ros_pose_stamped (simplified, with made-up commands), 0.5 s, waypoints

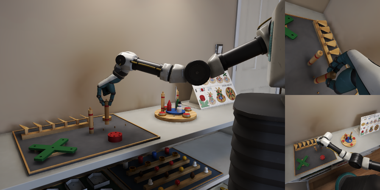R 712 -98 959, 0 0 -100, 98 22 0, 12, tips 15 32 124, 24 59 125, 6 59 125, -10 41 57, -21 40 52. Base. Camera 127 765 1205, 41 -89 -20, -91 -42 0
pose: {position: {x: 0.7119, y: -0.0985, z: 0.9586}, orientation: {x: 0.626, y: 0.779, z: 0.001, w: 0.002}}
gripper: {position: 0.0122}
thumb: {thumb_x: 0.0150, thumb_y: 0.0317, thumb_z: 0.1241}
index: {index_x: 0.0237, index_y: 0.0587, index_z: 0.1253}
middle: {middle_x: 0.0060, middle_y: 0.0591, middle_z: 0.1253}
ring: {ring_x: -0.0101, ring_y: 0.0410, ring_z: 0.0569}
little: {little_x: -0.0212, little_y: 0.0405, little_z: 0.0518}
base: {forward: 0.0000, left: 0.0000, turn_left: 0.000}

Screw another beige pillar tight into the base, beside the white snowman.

pose: {position: {x: 0.6356, y: -0.1948, z: 0.9671}, orientation: {x: 0.502, y: 0.865, z: 0.000, w: 0.000}}
gripper: {position: 0.0000}
thumb: {thumb_x: 0.0154, thumb_y: 0.0427, thumb_z: 0.1211}
index: {index_x: 0.0226, index_y: 0.0529, index_z: 0.1233}
middle: {middle_x: 0.0056, middle_y: 0.0539, middle_z: 0.1232}
ring: {ring_x: -0.0099, ring_y: 0.0427, ring_z: 0.0558}
little: {little_x: -0.0214, little_y: 0.0421, little_z: 0.0512}
base: {forward: 0.0001, left: -0.0001, turn_left: 0.001}
